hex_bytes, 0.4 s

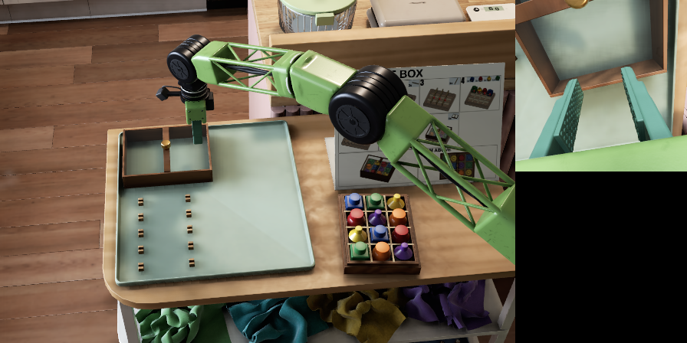R -151 1347 1416, 0 100 0, -11 0 99, 45. Base. Camera 1436, 0 72 69, 100 0 0

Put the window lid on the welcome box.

80080080080080080092495791A7FF
